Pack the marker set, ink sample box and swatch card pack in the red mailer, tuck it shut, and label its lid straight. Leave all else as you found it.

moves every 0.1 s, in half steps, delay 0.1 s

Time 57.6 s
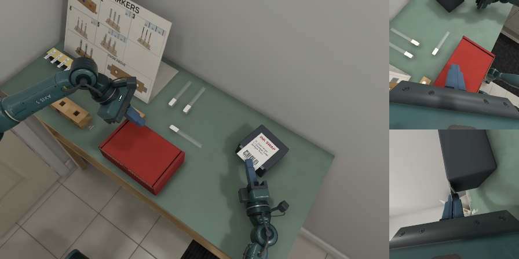C561 R554697333489500599500600500000e525693212 L473681352555582485474500403000e379660331

R499474499
R482452505499496501500
R457442514497490506500
R429452524492484512500
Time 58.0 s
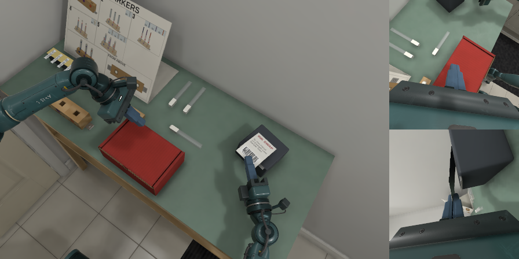C561 R551690334487500599499600500000e527691211 L474681352555582485474500403000e379660331

R406472525484482515500
R393486521479484516500
R387490513481486515500
R386490506484490515500
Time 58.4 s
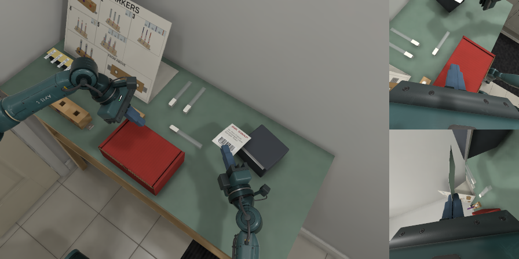C561 R534685338476508597490599489000e532682211 L473681352555582485474500403000e379660331

R387492502486492512500
R387492499489492509500
R387492496490494507500
R387490493493494507500
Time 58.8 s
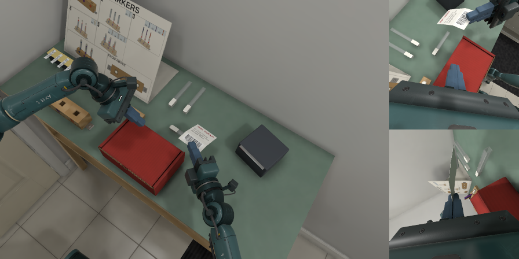C561 R506683339468516593483596477000e536669213 L474681352555582485474500403000e379660331

R388492492495496506500
R392496490494498503500
R398496490
R410498491
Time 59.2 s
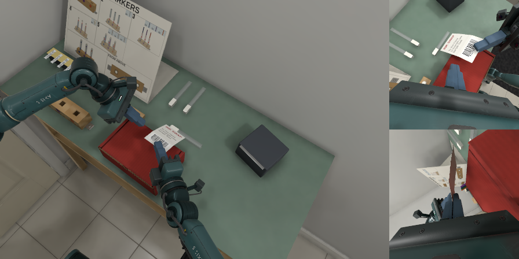C561 R482681337465519592480594473000e535646223 L473681352555582485474500403000e379660331

R433500493
R460500496
R483500498497498500500
hold
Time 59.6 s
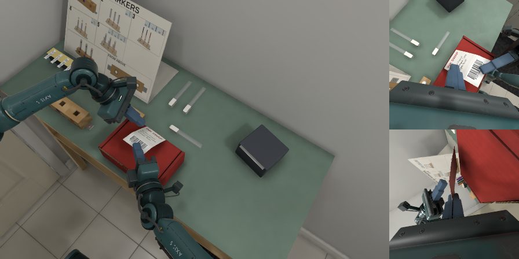C561 R470681335465519592480594473000e530637231 L473681352555582485474500403000e379660331

R500500500500500500500
hold
hold
R497514494e497506506
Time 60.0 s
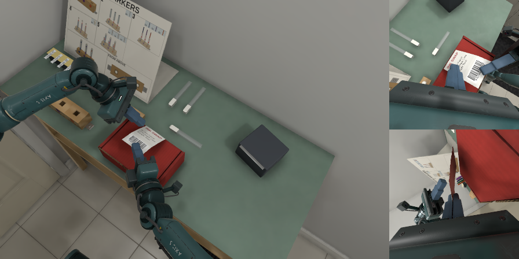C561 R470681335465520592480594472000e529637231 L473681352555582485474500403000e379660331

R491530489e499516507 L501502499
R487540485e500524506 L510516493
R488540483e500530506 L518532487
R490538485e501524501 L526546481500502500500
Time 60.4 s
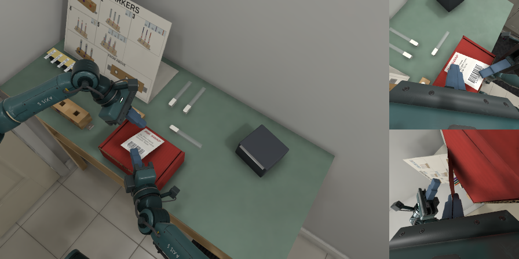C561 R468687333465520592480594472000e529640232 L475683351555582485474500403000e379661331

R492530488 L529552480e511522494
R494520492 L521556486
L508544494
L501534496
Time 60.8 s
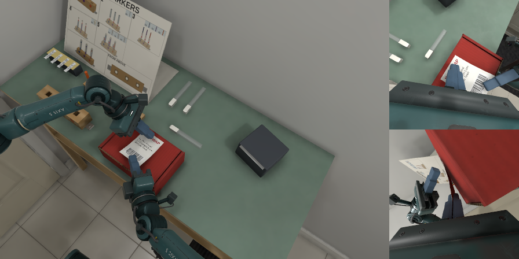C561 R467692331465519592480594472000e529644232 L480694348555582484473500404000e382665330

R500500503500500500512 L500520500
hold
R500500500 L500510500
hold
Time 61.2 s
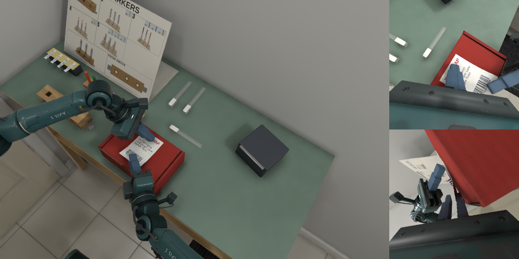C561 R467692331465519592480594473012e529644232 L480696348556582485473500404000e381667329

R501500499
R507498490
R510494477
R513490468
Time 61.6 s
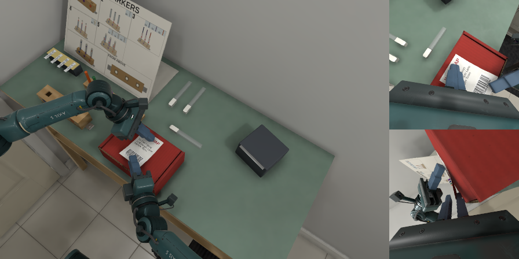C561 R467692329465519592480594472012e530644231 L480696348556581484473500404000e381667329

R514490464
R514490467
R512492473
R506496484
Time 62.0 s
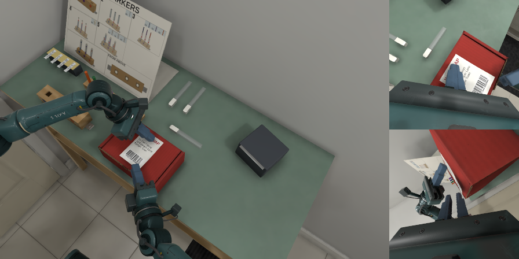C561 R470690322465519592480594473012e534642225 L480696348556581485473500404000e381667329

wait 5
R501502501
hold
hold
R501500501
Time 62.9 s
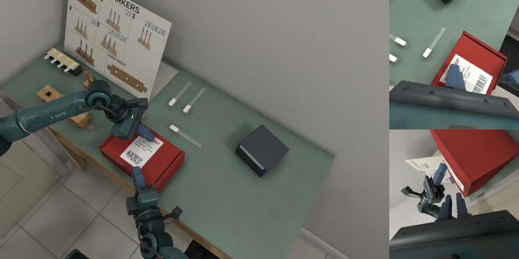C561 R471689320465519592480594473012e535642222 L480696348556581484473500404000e381667329

hold
R501498501500500500506 L500508500
R504492493501500501500 L497496497
R509482481504500501511 L493486490
R516464465509500502500e517492455 L481482474
R518452454512500505510e522494438 L470490459
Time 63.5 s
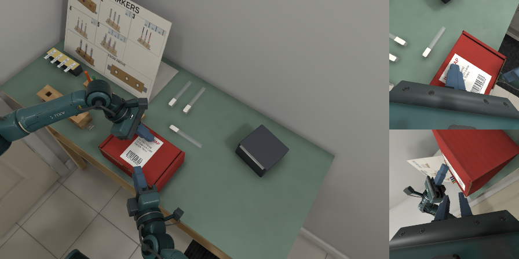C561 R472688319465518592480594474027e536642220 L479695347555582484473500404000e381667330

R522448450512500505500e521496430 L473508464
R522450452512500505504 L482518478
R517460464510500504500 L493518490
R510474474506498503500 L498512496
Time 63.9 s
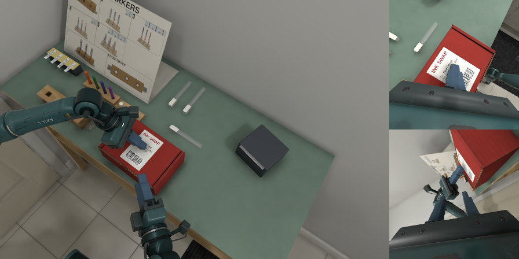C561 R476677308465509593476595482040e540641205 L474696340555582485473500404000e373668330

R507486487504498501500 L498494496
L493482490
L482482475
L472494463
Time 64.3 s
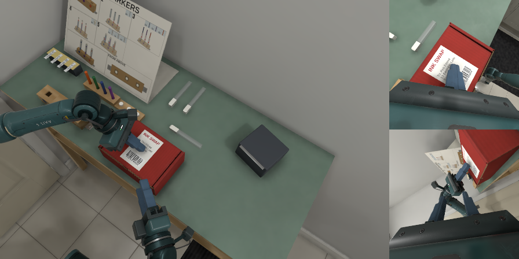C561 R478673305464506593475596485040e541642199 L473695339555582484473500404000e372668330

L475510466
L485518478
L494520489
L497514497
